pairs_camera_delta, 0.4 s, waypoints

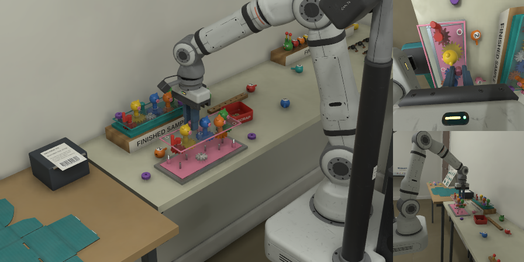R -14 -20 1651, 1 85 52, -67 -38 64, 17. Camera 945, -3 -86 -52

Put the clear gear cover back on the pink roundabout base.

position x=+0 y=+13 z=+7 rotation rx=-0.1 ry=-1.2 rz=-0.7 grip=-17
